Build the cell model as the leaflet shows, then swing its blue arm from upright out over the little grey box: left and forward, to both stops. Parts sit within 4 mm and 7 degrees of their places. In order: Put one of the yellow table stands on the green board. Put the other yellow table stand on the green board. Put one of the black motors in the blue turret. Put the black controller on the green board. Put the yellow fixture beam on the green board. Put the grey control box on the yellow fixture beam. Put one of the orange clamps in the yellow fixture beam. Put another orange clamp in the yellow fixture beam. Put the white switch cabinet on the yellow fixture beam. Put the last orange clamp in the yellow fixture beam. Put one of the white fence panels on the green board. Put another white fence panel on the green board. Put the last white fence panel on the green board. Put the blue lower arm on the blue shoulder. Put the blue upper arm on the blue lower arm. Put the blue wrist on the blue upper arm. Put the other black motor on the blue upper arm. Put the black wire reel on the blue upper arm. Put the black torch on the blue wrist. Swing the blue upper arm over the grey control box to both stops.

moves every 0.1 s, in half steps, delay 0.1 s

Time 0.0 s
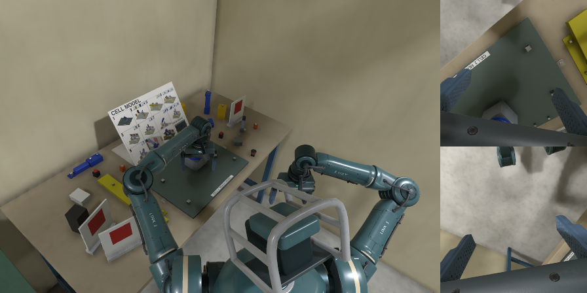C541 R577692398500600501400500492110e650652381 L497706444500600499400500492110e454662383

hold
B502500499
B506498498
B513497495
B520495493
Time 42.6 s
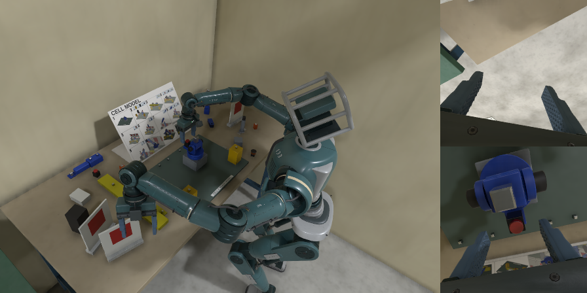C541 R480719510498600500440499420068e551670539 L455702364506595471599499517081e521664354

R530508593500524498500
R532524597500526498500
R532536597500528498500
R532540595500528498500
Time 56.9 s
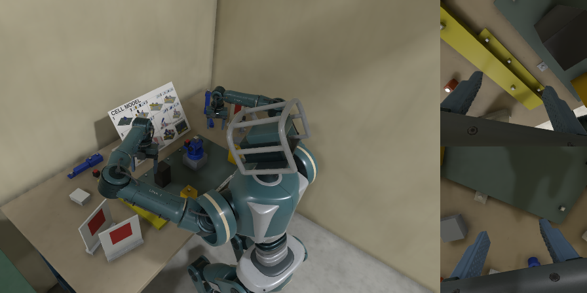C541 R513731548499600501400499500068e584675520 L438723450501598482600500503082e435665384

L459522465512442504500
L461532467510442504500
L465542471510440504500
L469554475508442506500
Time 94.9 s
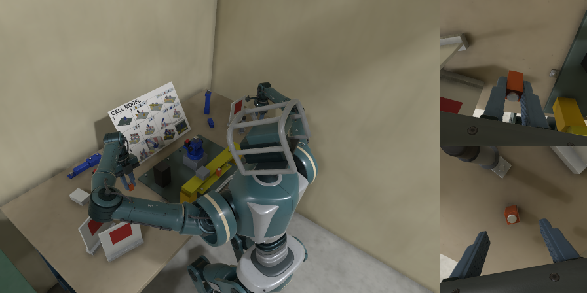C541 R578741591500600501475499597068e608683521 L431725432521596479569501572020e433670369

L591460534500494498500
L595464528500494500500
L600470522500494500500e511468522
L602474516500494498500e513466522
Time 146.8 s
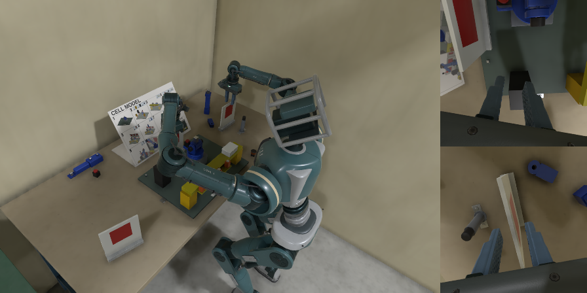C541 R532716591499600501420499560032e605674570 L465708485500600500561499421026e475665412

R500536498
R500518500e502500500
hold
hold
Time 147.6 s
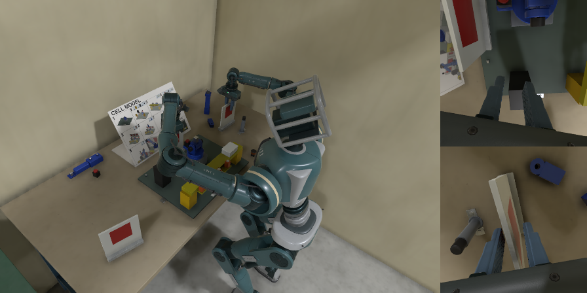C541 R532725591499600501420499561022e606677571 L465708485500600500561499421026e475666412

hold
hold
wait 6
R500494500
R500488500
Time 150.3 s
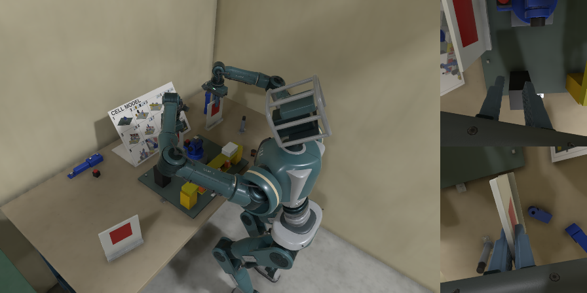C541 R510709569499600500420499560006e586668564 L465708485500600500561499421026e475665412

R422494424
R420496422
R422500422500498502500
R434512432
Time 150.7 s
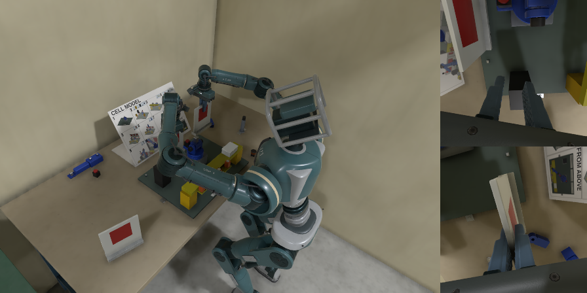C541 R493707552500600500419500559006e570667553 L465708485500600500561499421026e475665412

R447526449
R469536471
R486536490
R498522500
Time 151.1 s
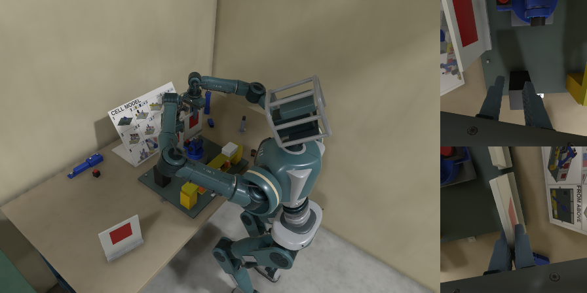C541 R484713543499600500419499559006e559670544 L465708485500600500561499421026e475665412

hold
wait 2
R500500500
R500506500500500498500
R500510500
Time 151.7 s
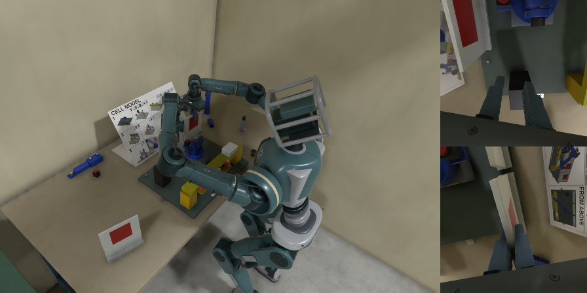C541 R484715543499600500419499559006e559671545 L465708485500600500561499421026e475665412

R500510500
R500510500
R500510500
R500512500
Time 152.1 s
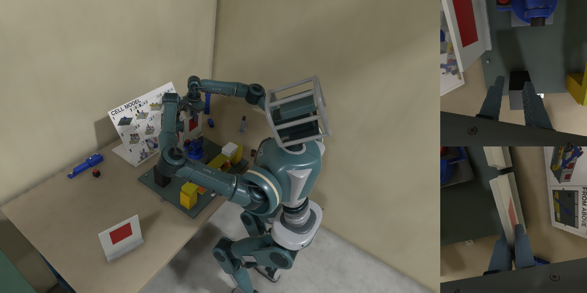C541 R484717543500600500419500559006e559672545 L465708485500600500561499421026e475665412

R502512500
R502512500
R500510500
R500510500
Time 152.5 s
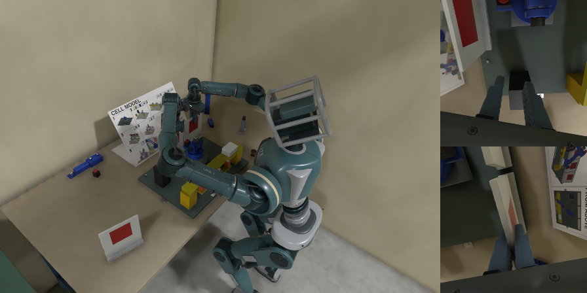C541 R484720543499600500419500559006e559673546 L465708485500600500561499421026e475665412

R500510500
R500508500
hold
hold
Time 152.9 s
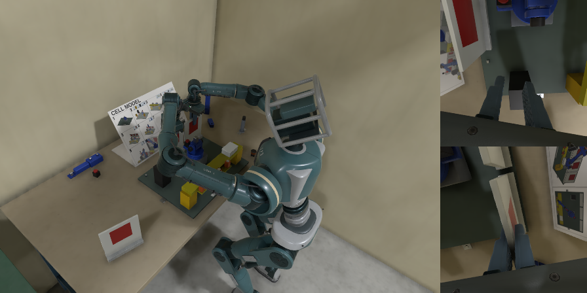C541 R484722543499600500419500559006e559674546 L465708485500600500561500421026e475665412

R500500500
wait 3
R500502500500500500540 L492500480500500500506
R500504500500500500540 L485500456502500498500
R500504498500500500540 L474500427502500496500
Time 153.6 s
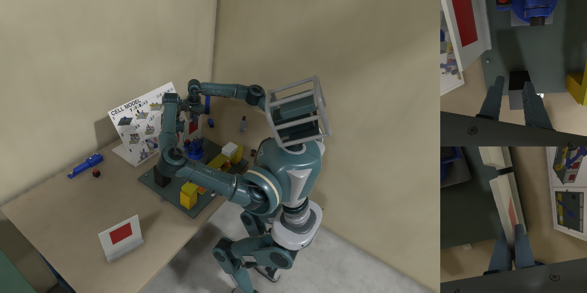C541 R484722543500600500419500559006e559674546 L465708485500600500561499421026e475666410

R500496498500500500538 L468502407504500496500
R500480500 L464502397504500494500
R500460500 L464502395504500494500
R500440504498502500500 L464502395504500492500
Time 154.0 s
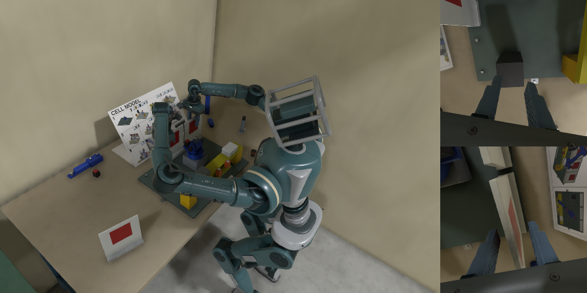C541 R484721543500600500419500559044e559674546 L458708466503600503561500421032e474669393

R502430512496504502500 L464502395504500492500e518518416
R507436536494512506500 L462500395504500492500
R515454564488522510500 L464500397504500492500
R518470586484532516500 L464502397506500492500
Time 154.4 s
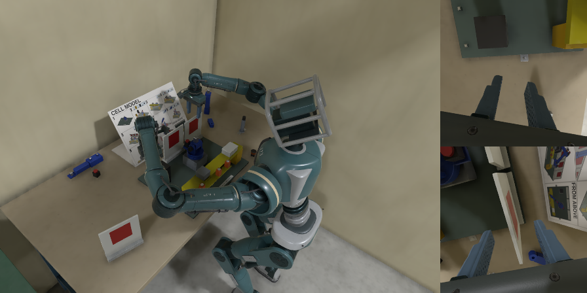C541 R484708546497600497421500562055e559668545 L450709444509599506561500421032e477674375

R520482596482536520500 L464502395506500492500
R520488598481540524500 L464500395506500492500
R518490600481544526500 L464500395504500492500
R516488600483546528500 L462502395504500492500
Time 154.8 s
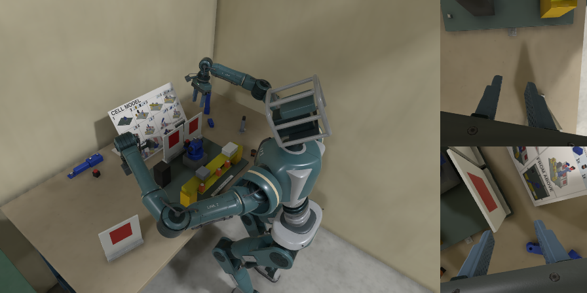C541 R488703565482597487439500580055e568669553 L443709422515598512561500421032e483679362

R514488602485548530500 L462502395504500492500
R516488602489548532500 L464502395504500494500e517502478
R516488606491546534500 L464502397504500494500e512488486
R518486606493544534500 L466500403502500496500e510478492
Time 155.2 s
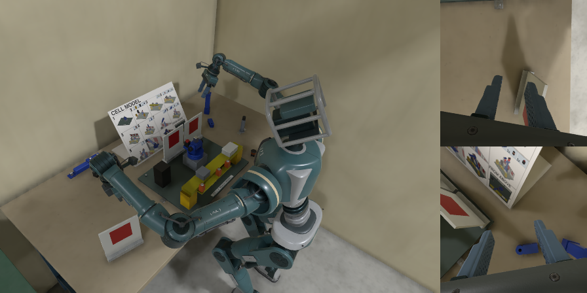C541 R491700587457589486470500595055e580673562 L435709399520597515561500421032e486682356

R518486606497542532500 L468500411502500496500e504472502
R518488606499538526500 L476500431e500476506
R518488604501532524500 L483500454e498484506
R516490586502524518500 L491500478498500500500
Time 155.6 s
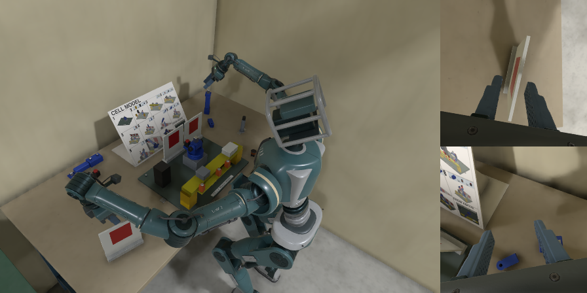C541 R495697609436577500500500600055e589676567 L429709381523596518561500421032e488677356

R514494566502516512500
R507496536502508506500 L498500500
hold
hold
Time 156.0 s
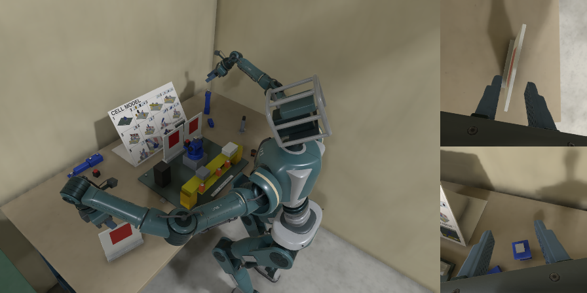C541 R498696623429570509513501599055e587677566 L428709378523596517561500421032e487676357

R500500500
L500504500
L498526500
L498550500
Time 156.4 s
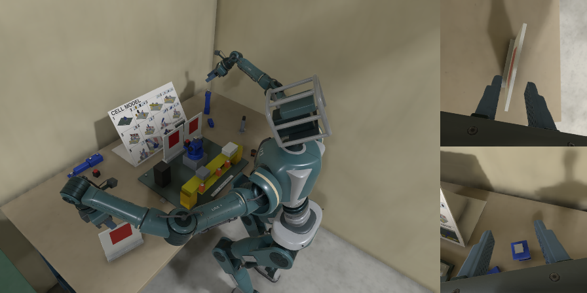C541 R498695624429570509513500599055e587677567 L428710378523596517561500421032e487676357

L498566500
L500568498
L500554498
L500536500
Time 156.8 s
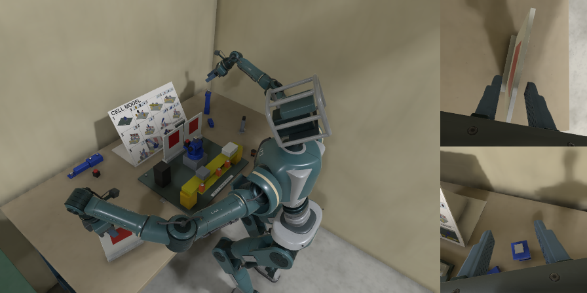C541 R498695624429570509513500599055e587677567 L428723377523596517561499421032e488681354

L500516502
L500506500
hold
hold
L500498500500498500474
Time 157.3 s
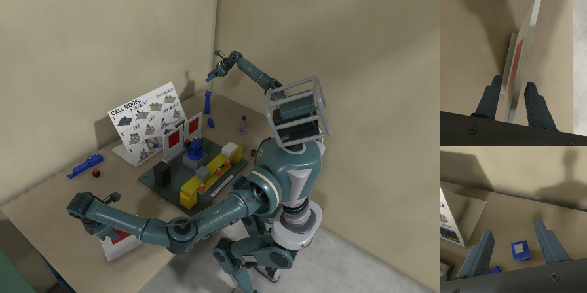C541 R498695624429570509513500599055e587677567 L428727377523596517561499421032e489682353

hold
L500500500
hold
hold
hold
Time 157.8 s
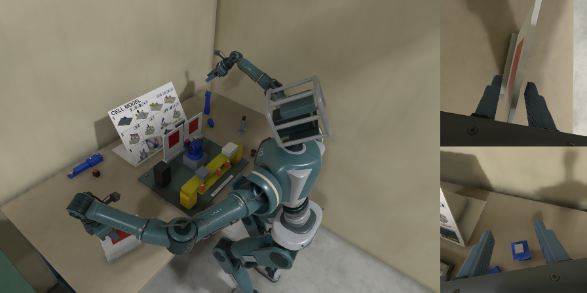C541 R498695624429570509513500599055e587677567 L428727378523596517562499421032e489682353

hold
hold
hold
hold
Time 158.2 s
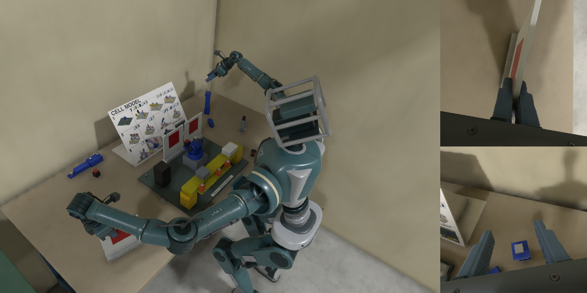C541 R498695624429570509513500599055e587677567 L428727377523596517562499421006e489682353

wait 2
L500496500
L500480502
L504458508
L513438528500498500500
L523428551
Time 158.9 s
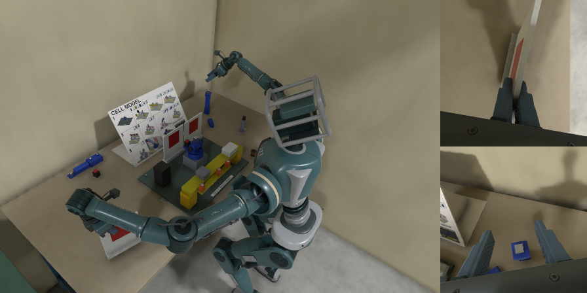C541 R498695624429570509513500599055e587677567 L428721379523596517562499422006e488681354

L530428569500496500500e502478504
L534434577500494500500e502472506
L536438581502494500500e498476510
L536442583502494498500e492476518
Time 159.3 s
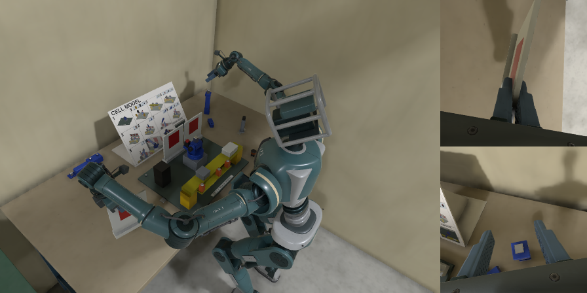C541 R498695624429570509513500599055e587677567 L435707393522596518565500424006e489677355

L536444585502494498500e491472522
L534444587500492500500
L530448591500492500500
L524452595502492500500
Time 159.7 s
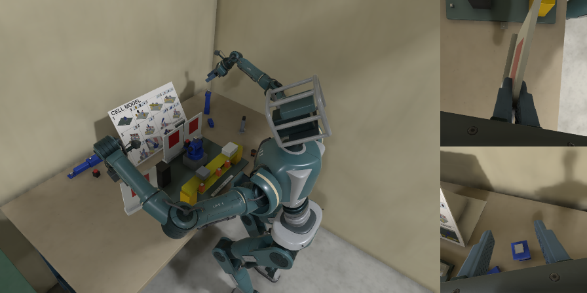C541 R498695624429570509513500599055e587677566 L442695411521596519569500427006e487671359

L518460596502492500500
L512464600500492500500
L504470604500492500500e484456570
L498476606500492500500e484458578
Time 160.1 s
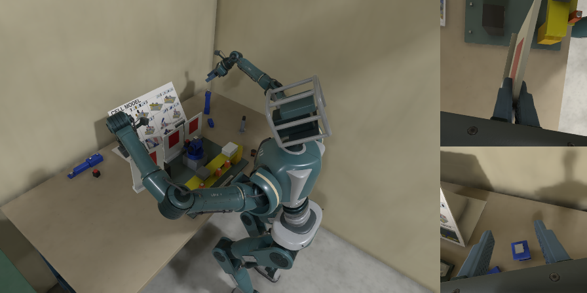C541 R498695623429570509513500599055e587677566 L445687432520596521573500431006e484663369

L488484604502492500500e484468584
L482494604502494500500e484478592
L478506604502494500500e486486596
L476518601500492500500
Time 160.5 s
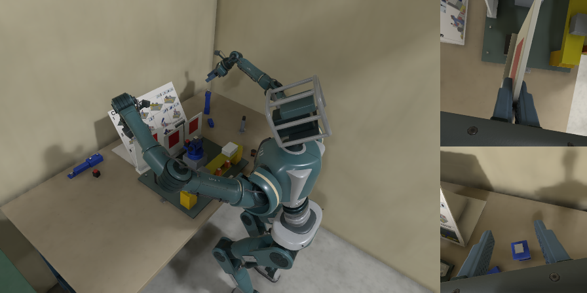C541 R498696624429570509513500599055e587677567 L442684455519596522576500435006e480656387

L476538593500492502500
L478558584500494502500
L483578564502494500500
L487592544502494500500
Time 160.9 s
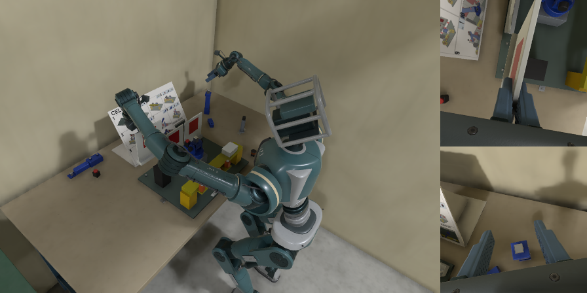C541 R498695624429570509513500599055e587677566 L438691472518596522579500439006e478658406

L491594524
L496586512500496500500
L498566506
L498546500
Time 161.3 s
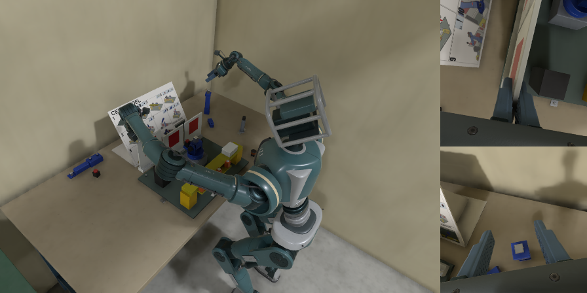C541 R498695624429570509513500599055e587677566 L436712479517596523581500442006e474666408

L500522500
L500506500
hold
hold
L502502498
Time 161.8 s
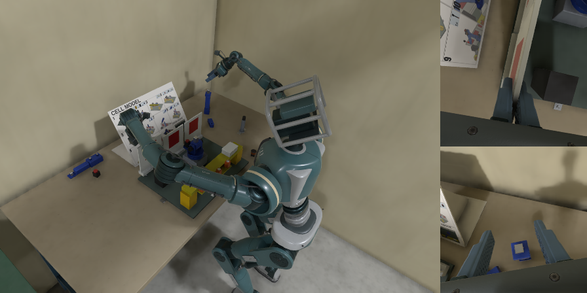C541 R498695624429570509513500599055e587677566 L436717479517596523581500442006e474668407

L502504498e502494496
L502508500
L504508500
L504510500
